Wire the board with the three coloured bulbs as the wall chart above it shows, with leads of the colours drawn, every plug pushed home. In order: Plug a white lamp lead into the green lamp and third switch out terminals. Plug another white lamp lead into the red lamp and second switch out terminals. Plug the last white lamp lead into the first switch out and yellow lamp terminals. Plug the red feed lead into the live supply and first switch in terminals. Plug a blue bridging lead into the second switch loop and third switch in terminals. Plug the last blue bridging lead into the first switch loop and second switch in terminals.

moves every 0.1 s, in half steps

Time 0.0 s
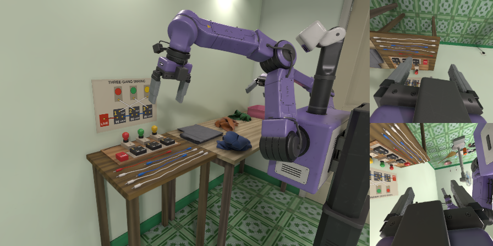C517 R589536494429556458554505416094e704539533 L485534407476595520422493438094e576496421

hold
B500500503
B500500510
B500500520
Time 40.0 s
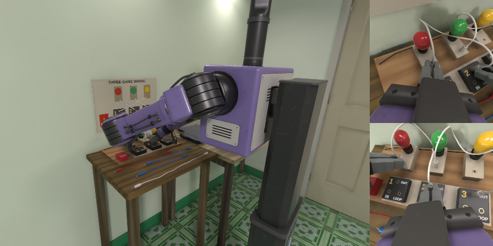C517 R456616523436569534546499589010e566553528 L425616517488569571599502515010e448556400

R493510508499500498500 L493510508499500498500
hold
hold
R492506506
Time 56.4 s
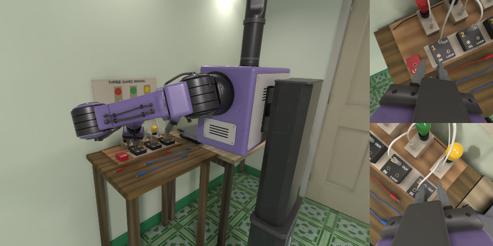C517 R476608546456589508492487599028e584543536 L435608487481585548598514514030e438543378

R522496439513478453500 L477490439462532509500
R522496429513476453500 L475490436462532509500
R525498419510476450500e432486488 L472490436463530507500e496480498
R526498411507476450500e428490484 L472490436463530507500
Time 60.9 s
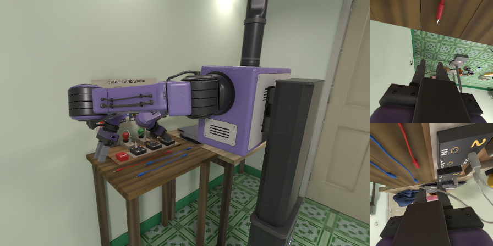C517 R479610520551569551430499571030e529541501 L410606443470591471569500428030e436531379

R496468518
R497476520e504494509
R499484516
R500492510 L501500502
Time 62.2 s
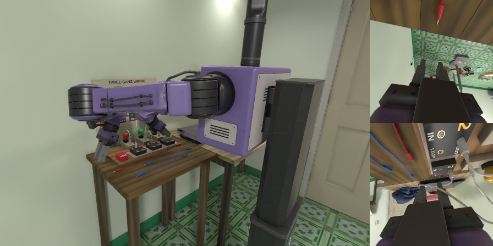C517 R478604524551570549431500572030e529538503 L410606443470591471569500428030e435531380

R491456539
R491450544
R491450544
R491454542
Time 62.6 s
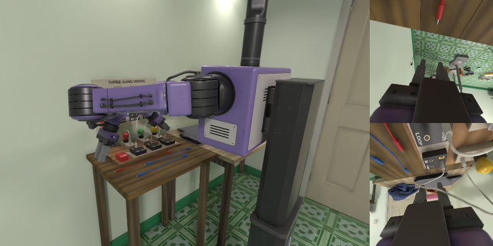C517 R476597531551570549431500572030e529535504 L410606443470591471569500428030e435531380

R492464533
R495476524
R497486512
hold
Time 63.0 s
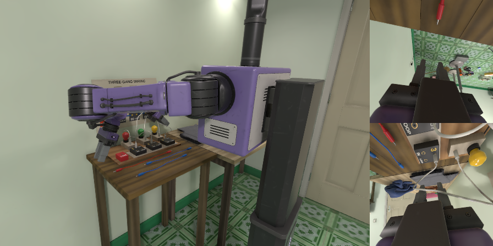C517 R475592535551570549431500572030e528533503 L410606443470591471569500428030e435531380

hold
hold
R498496497
R494490492
R488480484
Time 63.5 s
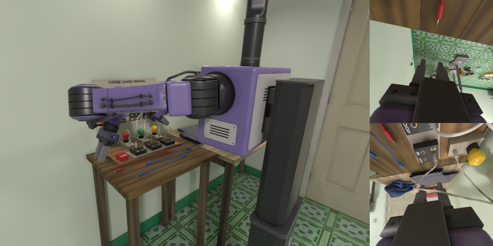C517 R475591535551570549431500572030e528532503 L410606443470591471569500428030e435531380

R482470476
R476462468
R470454463
R470454463
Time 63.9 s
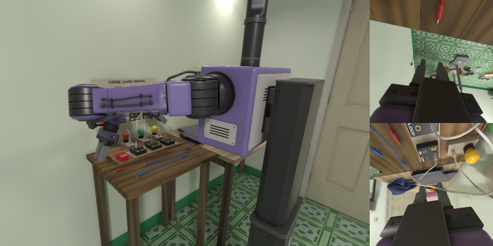C517 R471586530551570549431500572030e525530498 L410606443470591471569500428030e435531380

R472458466
R480468473
R487478482
R493488490
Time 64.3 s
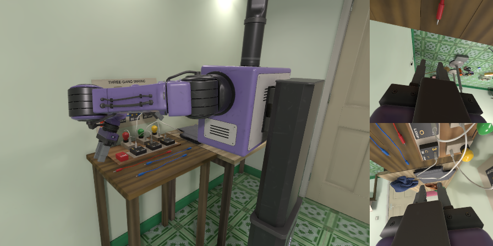C517 R467580525551570549431500572030e522529491 L410606443470591471569500428030e435531380

hold
hold
hold
hold
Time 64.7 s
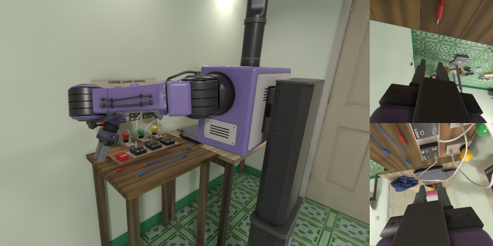C517 R467579525551570549431500572030e522529490 L410606443470591471569500428030e435531380

hold
hold
R502500499
R506504495
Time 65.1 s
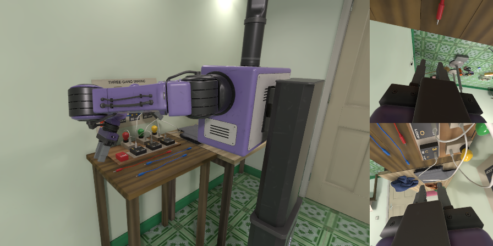C517 R467579525551570549431500572030e522529490 L410606443470591471569500428030e435531380

R513512488
R527528473
R541544457
R555560447e529480559
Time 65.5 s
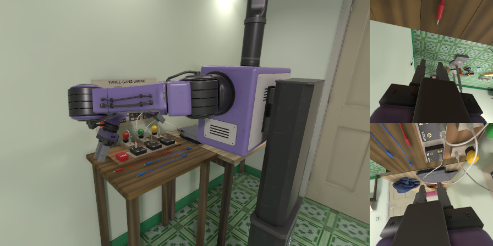C517 R471584520551570550430500572030e524527497 L410606443470591471569500428030e435531380

R560574443498500501500e524492549
R555590449e519514533
R543604461e511542514
R527614475e504566495
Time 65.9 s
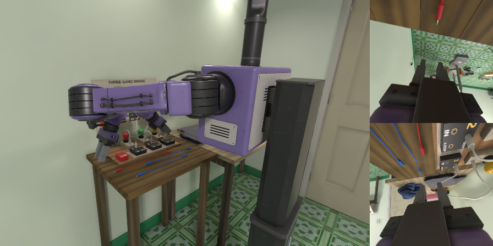C517 R480598513551571549430500572030e528528503 L410606443470591471569500428030e435531380

R515616486e501576482
R508606491e502574476
R506588495
R503560498
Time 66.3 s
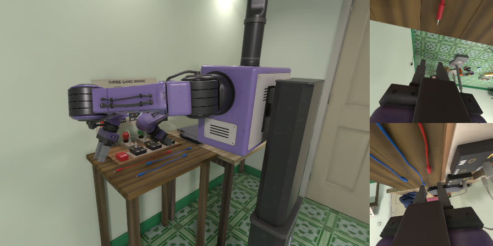C517 R481615511551571549431500572030e528540500 L410606443470591471569500428030e435531380

R502536499
R500516500
hold
hold
hold
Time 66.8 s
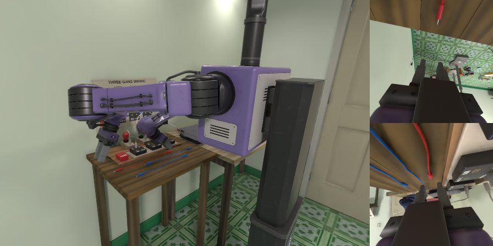C517 R481618511551571549431500572030e528543498 L410606443470591471569500428030e435531380

R501510502500502500488
R501520502500506500500
R502534503500508500500
R502542503500508500500
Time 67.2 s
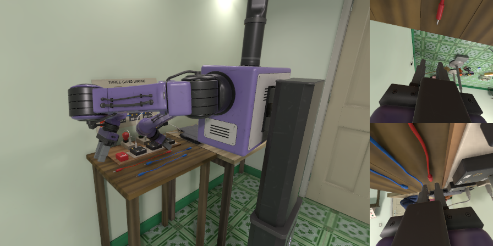C517 R481621512552571548432500574018e527545496 L410606443470591471569500428030e435531380

R502538503500506500500
R501528502
hold
R500506500
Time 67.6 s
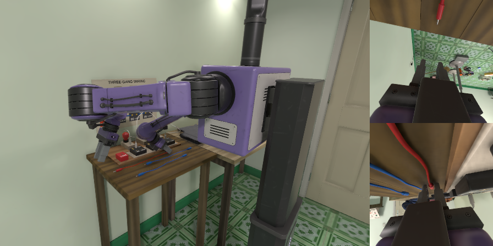C517 R482626512554571546434500575018e527549491 L410606443470591471569500428030e435531380

hold
R500502500500500500482
L500500500
hold
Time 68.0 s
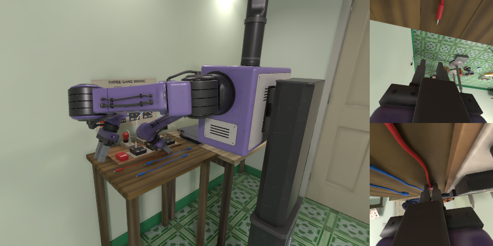C517 R482626512554571547434500575010e527549491 L410606443470591471569500428030e435531380

hold
R500500500
R500498500500500503500
R500494500501500504500
R500490500504498509500
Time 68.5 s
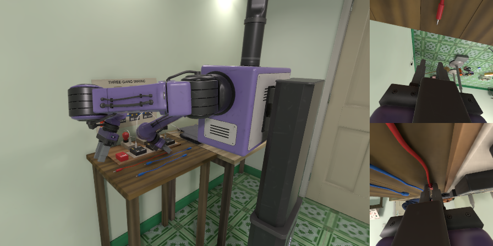C517 R482626512553571547434499575010e527548492 L410606443470591471569500428030e435531379

R501488502511498514500 L500500500498500501500
R501490502516496525500e517470557 L504502502
R501492502521496532500e524468559 L508504507495500504500
R501494502523494538500 L516510515493500508500
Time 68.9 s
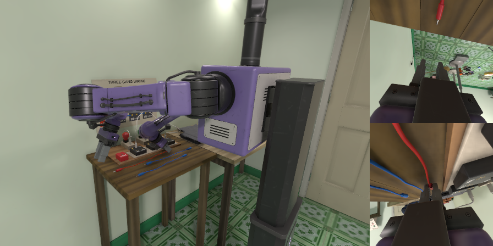C517 R482624512543573553434486573010e529544500 L410607443469590470569500428030e436531380

R502496499524494539500 L525516524490500510500
R503498500525494541500 L534524529488500514500e511516554
R502498499525494541500 L541528535485502516500
R502498499525494541500e512478523 L543530538484502519500
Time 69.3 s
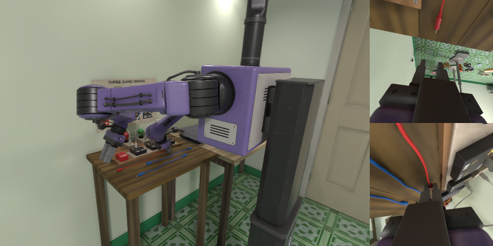C517 R482624512525572565437461567010e532538507 L415610448463586464569500428030e437533389

R500496500525494541500 L544530539484502519500
R502494499525494541500 L543528541484500519500
R500494500527494540500 L541528539483500518500
R502494499525494537500e497492500 L539526536485500516500
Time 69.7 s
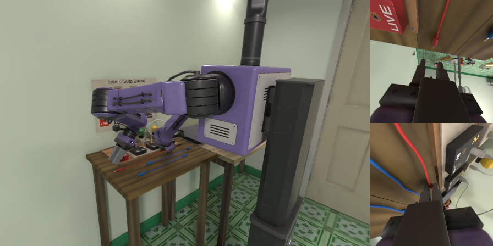C517 R482623512506566575447438558010e533535509 L422615454454578457569500427030e441536402

R500494500521494532500 L537524533486500515500
R502494499516496525500 L528518524491500512500
R502496499510498517500 L520512517493500508500
R500498497507498510500
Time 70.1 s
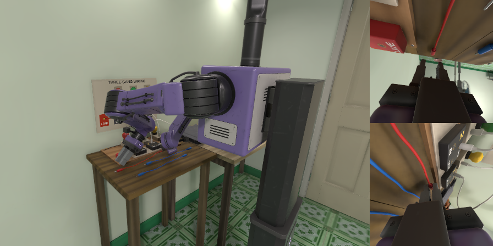C517 R482622512494558581457425550010e532534509 L427618459449571452569500427030e447539412

hold
hold
R500500500
hold
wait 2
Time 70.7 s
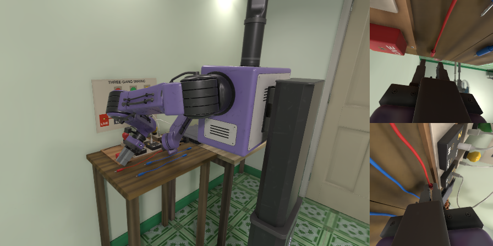C517 R482622512493556582458423548010e532535508 L427618459449571451569500427030e447539413

hold
L500502503
L498502507
L499502508
L499502506
Le502508499
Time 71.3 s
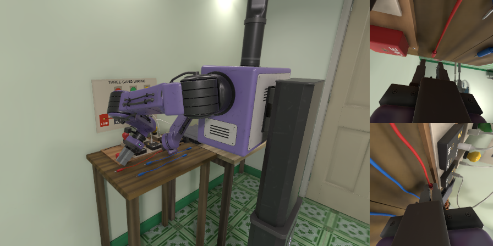C517 R482622512493556582458423548010e532535508 L427619460449571451569500427030e448539414

hold
hold
hold
L500508497500500500488
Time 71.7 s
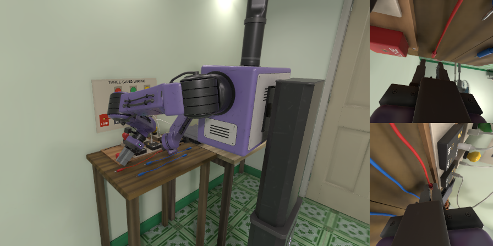C517 R482622512493556582458423548010e532534508 L427619460449571451569500427030e448540413

L498518494
L498532491
L498538491502500499500
L498534494
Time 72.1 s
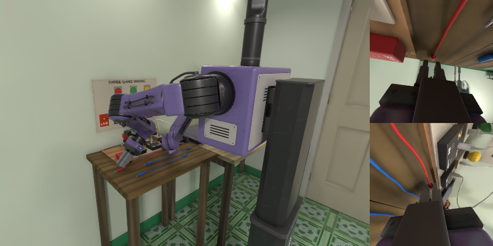C517 R482622512493556582458423548010e532534508 L427623459449571451569500427018e449542413

L499524496
L499514498
L500506500
L500502500
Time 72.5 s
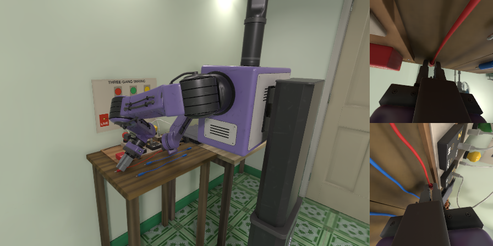C517 R482622512493556582458423548010e532534508 L427626459449571452569500427018e449544413

L500500500500500500482
hold
hold
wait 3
R499496498498502504500 L500498500504498499500
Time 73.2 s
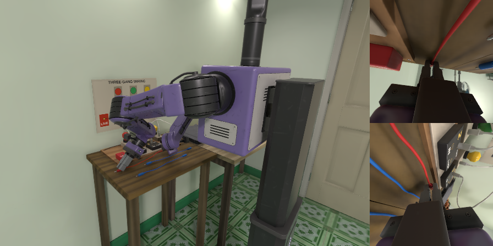C517 R482622512493556582458423548010e532534508 L427626459449571452569500427010e449544413

R496492498495502506500 L501494502509496498500
R492482496491504512500 L501488504518490497500e483492478
R488474494486506518500e514480522 L503480508525486494500
R484466492482510523500e516474525 L503474508532480493500
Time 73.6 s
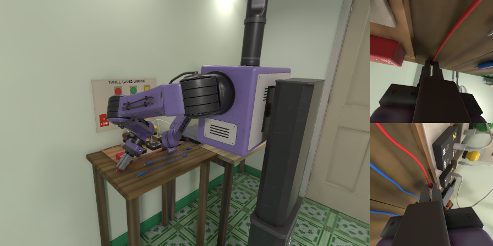C517 R481620511491559580463423552010e533532510 L427625459452575455572504431010e447543410

R481462492477510527500e520472530 L503470510538478491500
R476460491477512529500e521470529 L504468512541476492500
R472462489475512531500e524474529 L504466512543474491500
R468466487475512531500 L504464512543474491500
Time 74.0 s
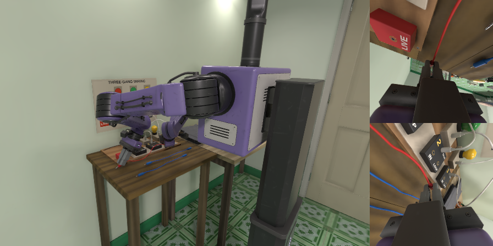C517 R477614510486567573478426564010e536528515 L427620461461586468580515443010e442538402

R464470485477512529500 L502466513543474491500
R460474483477510529500 L503466518544476489500
R455474483477510529500 L501466522544476489500e481490444
R455476483475510531500 L499466526544474489500e485498446
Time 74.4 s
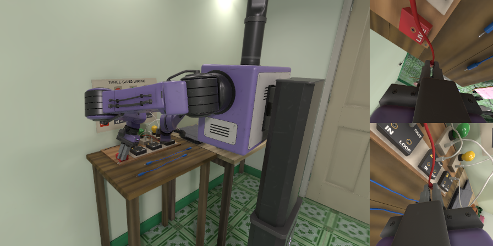C517 R471609507479573565495433574010e538525517 L428614463469594485588523460010e438535393

R454474482475512531500 L500468527543474491500
R455474483475512531500 L499468528543474491500
R454474482475512531500e510502510 L499466528543476491500e493498468
R454474482475510531500e510504510 L497466530543476491500e494498455
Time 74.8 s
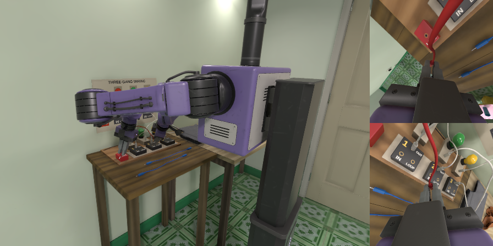C517 R464605504470577556510445583010e540525519 L427609468475597504594526479010e436534385

R454476482475510531500e510506510 L497466530543476491500e495500454
R455474483475512531500e509504508 L497466530544474489500e497502455
R454474482475512531500e508506507 L497466530544474489500e498504454
R454476482478512531500 L497466530544474489500
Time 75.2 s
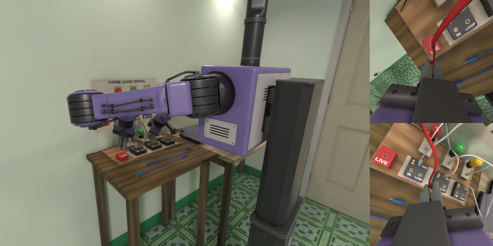C517 R456601501460579547524459588010e541526520 L427603473478594524597523499010e436534377

R452480483478510531500 L496468528543476491500
R452492486477510529500 L493478528543476491500
R450502487475510531500 L491492529543476491500
R452518489475512531500 L489510528543474491500
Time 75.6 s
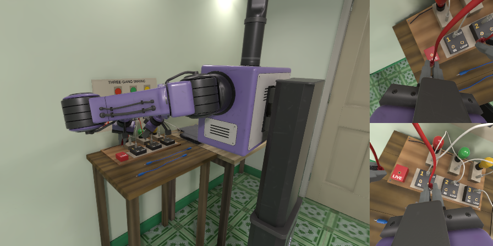C517 R448599499450577540536476590010e541527520 L426599478478587543597516518010e436536371

R452530489475512531500e501546494 L486526528544474492500
R458540491479510528500 L485538524541476492500
R464544492481508524500 L484542519538478491500
R476540495487506520500 L490540513531484495500
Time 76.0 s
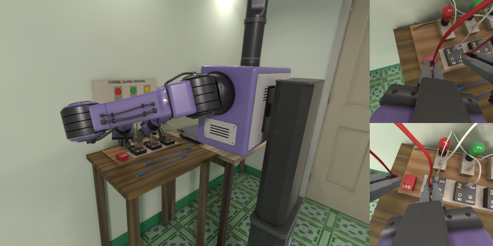C517 R441605497440573534544494590010e541535519 L423604482474576559594505534010e437541368

R485536496491504512500 L494536509522488496500
R494524499496502508500 L498528504513494498500
R499516498 L500520503
hold
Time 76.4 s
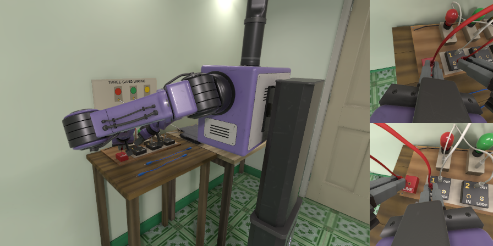C517 R439609497437570532545500589010e541538518 L423609483473571565592500539010e439545367

hold
hold
hold
R500504500 L500502497
R500508500 L500506497
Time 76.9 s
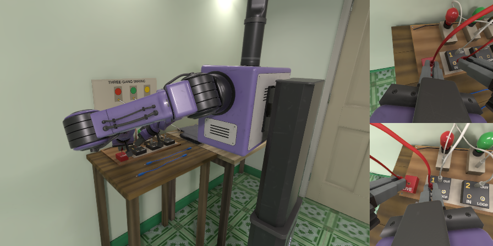C517 R439610497436570532545500589010e541539518 L423610483473571565592500539010e439545367

R502512499499500498500 L500510497e504512499
R502514499 L500512500
R502514499 L500512500
R502516499 L500514500
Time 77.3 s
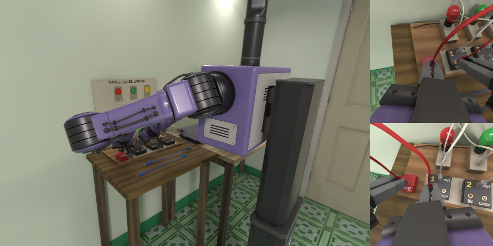C517 R439612497437571532545500589010e541539517 L423612483473571565592500539010e439547367

R500516500 L500514500
R500516500 L503516500
R500516500 L502518499
R500516500 L500518500
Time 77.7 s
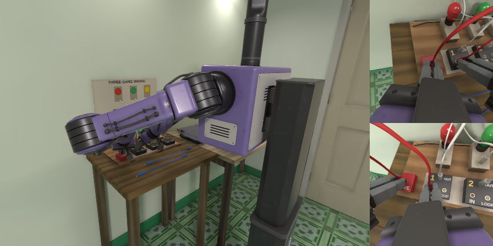C517 R439614496437571532545501589010e541541516 L423614483473570566592500539010e440548367

R500516500 L500518500497500500500
R500520500499500498500 L500520500
R500522500499500496500 L500522500496500498500
R498522501498500494500 L500524500496500498500
